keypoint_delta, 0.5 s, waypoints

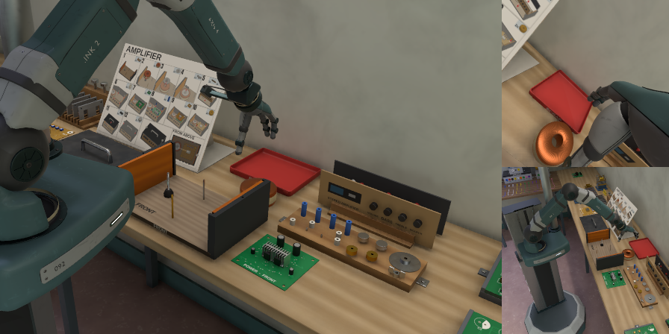R 37 556 1152, 0 100 0, 58 0 81, 96, tips 15 -18 120, 21 112 121, 4 112 122. Base. Camera 722, 2 48 88, 100 -5 0

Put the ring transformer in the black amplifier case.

R512594497499502503503500500t500500500i500500500m500500500 B500500500
